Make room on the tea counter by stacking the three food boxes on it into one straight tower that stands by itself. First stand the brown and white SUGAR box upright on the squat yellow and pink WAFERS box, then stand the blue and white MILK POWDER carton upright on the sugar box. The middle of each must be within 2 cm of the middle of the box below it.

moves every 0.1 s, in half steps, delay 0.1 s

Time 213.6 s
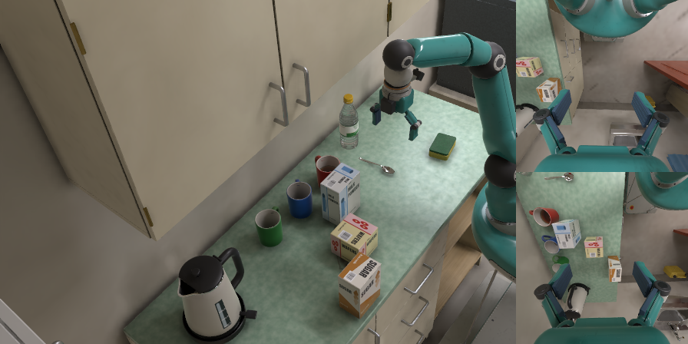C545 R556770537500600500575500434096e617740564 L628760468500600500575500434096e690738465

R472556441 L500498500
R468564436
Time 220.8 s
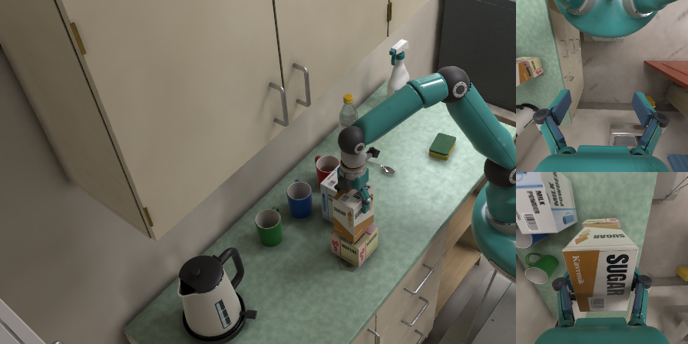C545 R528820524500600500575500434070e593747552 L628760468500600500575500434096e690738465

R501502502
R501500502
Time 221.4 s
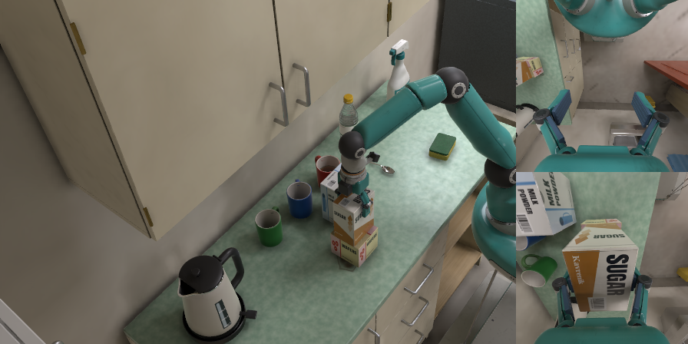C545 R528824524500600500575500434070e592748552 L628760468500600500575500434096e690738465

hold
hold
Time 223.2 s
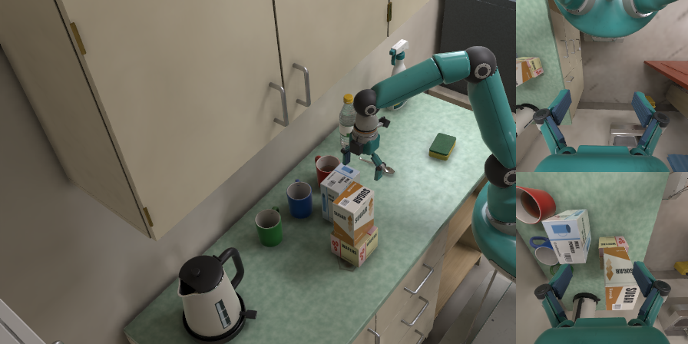C545 R536816551492599491574499433096e610741562 L628760468500600500575500434096e690738465

R453536547496500505500
R460530534496500505500
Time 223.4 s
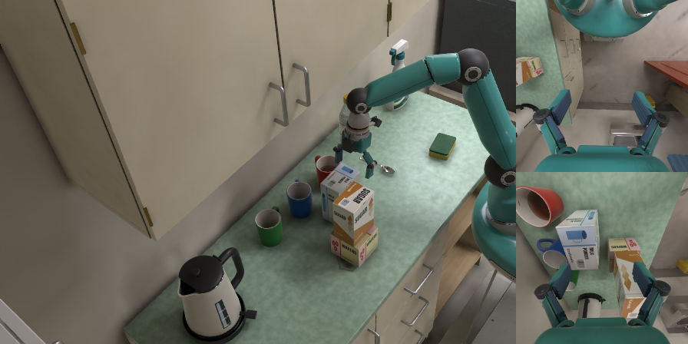C545 R530821557490599488574499433096e605743562 L628760468500600500575500434096e690738465

R472520523
R482510516
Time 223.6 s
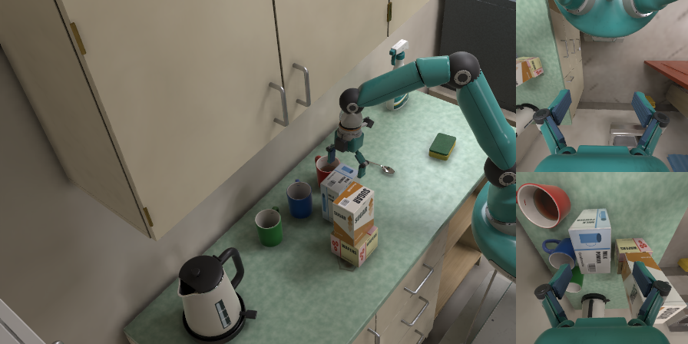C545 R525825561489598486575499433096e600745563 L628760468500600500575500434096e690738465

R493504508
hold
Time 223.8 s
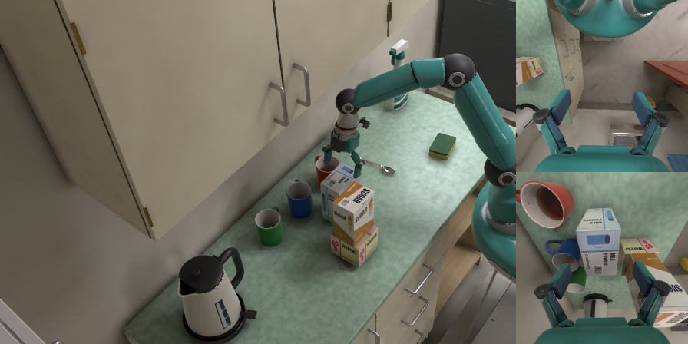C545 R523826563488598486575500433096e598746564 L628760468500600500575500434096e690738465

hold
hold
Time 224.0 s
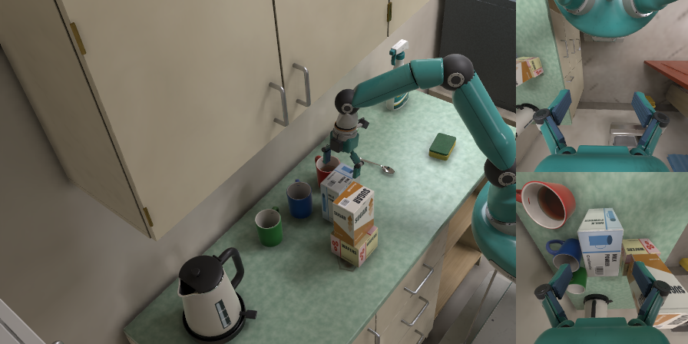C545 R523826563488598486575500433096e598747564 L628760468500600500575500434096e690738465

R497508500
R494522499
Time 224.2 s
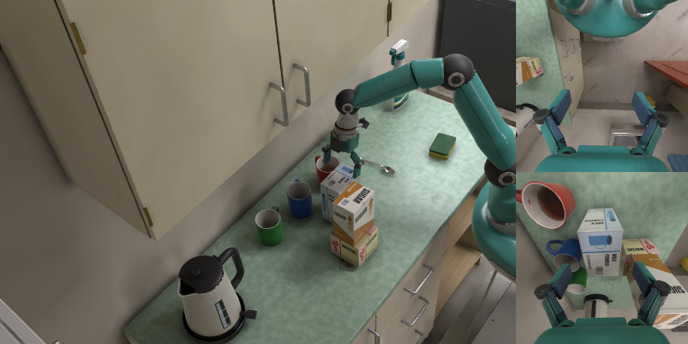C545 R523826563488598487575500433096e598747564 L628760468500600500575500434096e690738465

R493542498
R495556496502500499500
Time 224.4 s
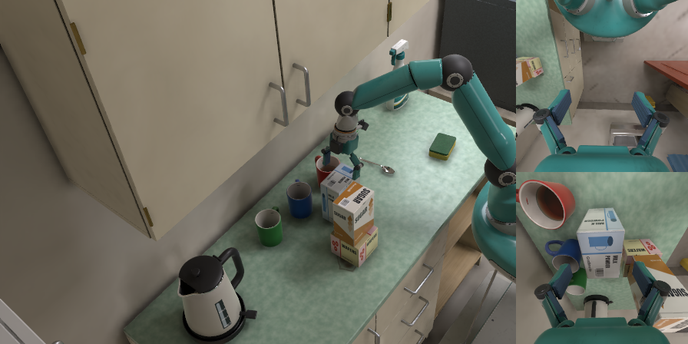C545 R523829563488598487575500433096e597747564 L628760468500600500575500434096e690738465

R496556495
R498548497
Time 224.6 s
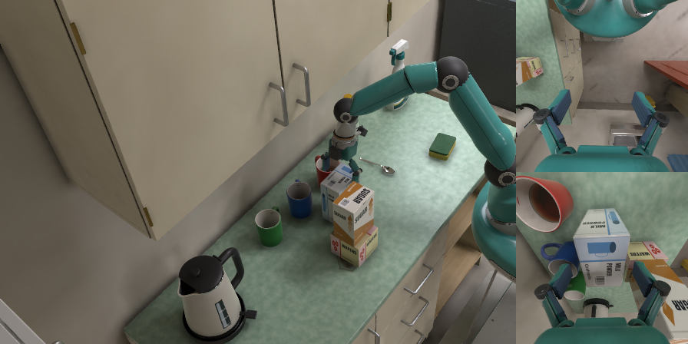C545 R522835563489598487575500433096e594749564 L628760468500600500575500434096e690738465

R499532498
R499516498501500502460
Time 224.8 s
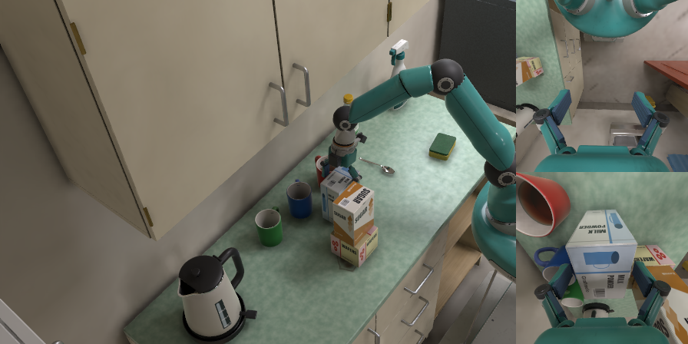C545 R521841562489599487575500433096e592750564 L628760468500600500575500434096e690738465

R500506500501500502460
R500502500500498500460
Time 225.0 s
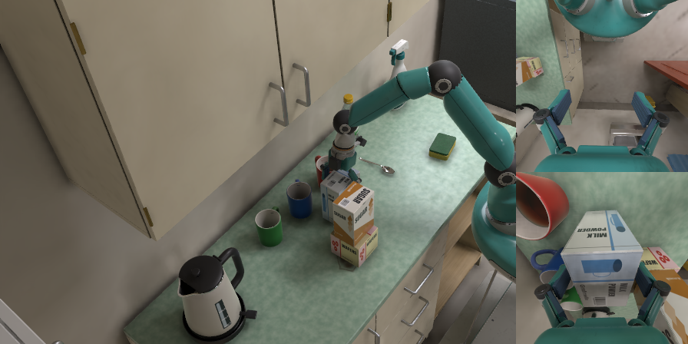C545 R521843562488599488575500433096e591751564 L628760468500600500575500434096e690738465

R500500500500500500460
R500498500500500500460
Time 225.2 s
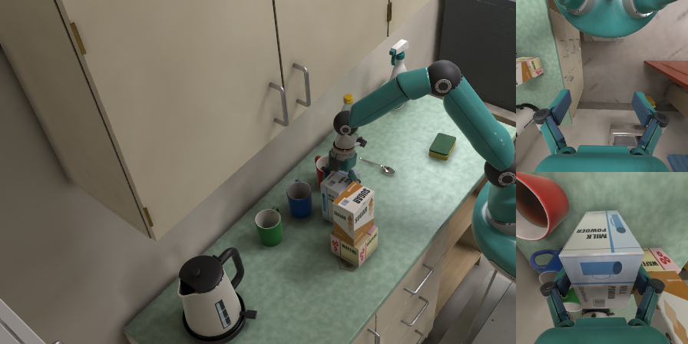C545 R521844562488599488575501434083e591751564 L628760468500600500575500434096e690738465

R500496500500500500460
R500498500500500500490
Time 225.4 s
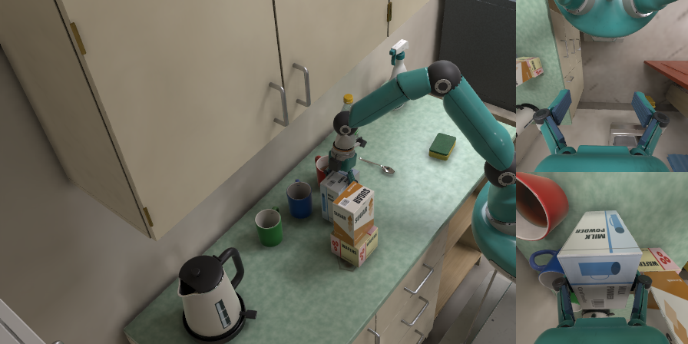C545 R521844562488599488575500434069e591751564 L628760468500600500575500434096e690738465

R500498500500500500490
R500498500500500500490
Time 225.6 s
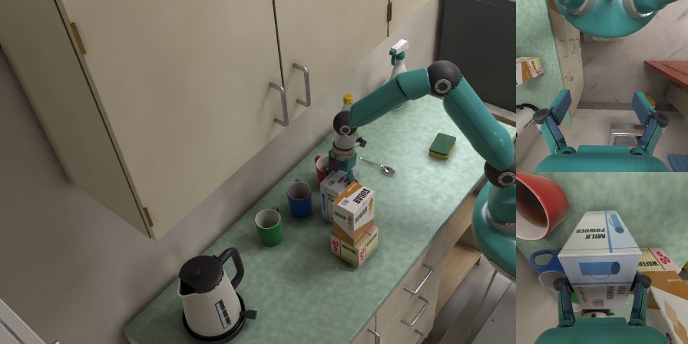C545 R521844562488599488575500434068e591751564 L628760468500600500575500434096e690738465

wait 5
R500500500
hold
hold
R498480501
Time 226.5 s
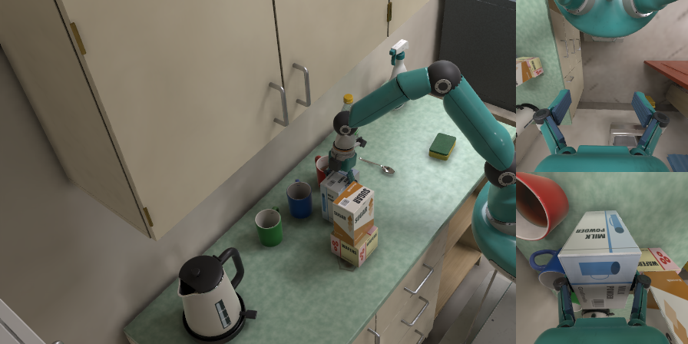C545 R521844562488599488575500434068e591751564 L628760468500600500575500434096e690738465

R498458504
R501428504
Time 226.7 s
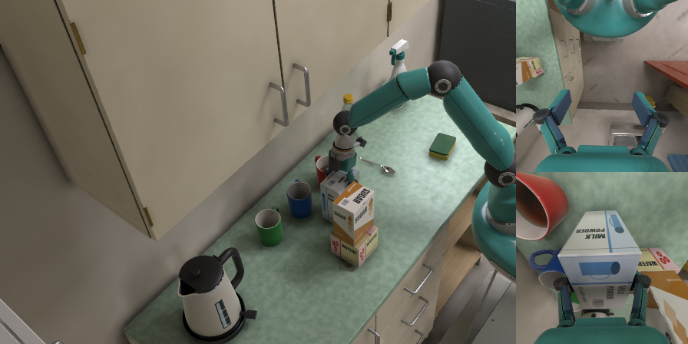C545 R521843562489599488575500434068e591751564 L628760468500600500575500434096e690738465

R509406506
R524398502
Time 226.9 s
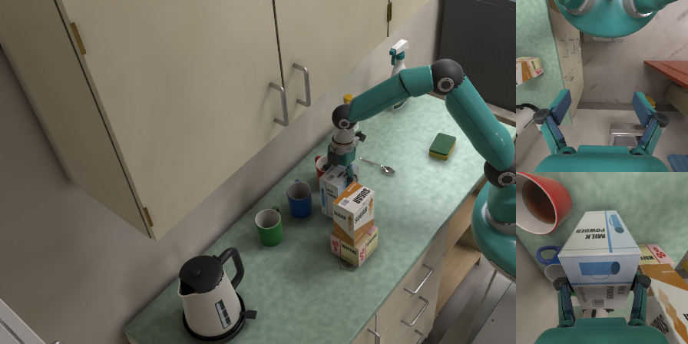C545 R521836562489599488575500434068e593749564 L628760468500600500575500434096e690738465

R539404496
R563426484
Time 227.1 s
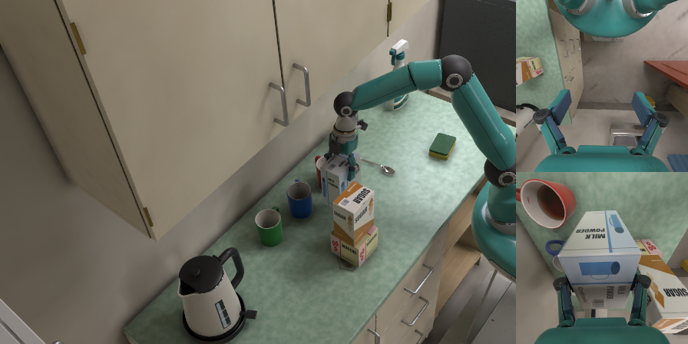C545 R523825563489599488575500434068e599746563 L628760468500600500575500434096e690738465

R583448474
R590460464
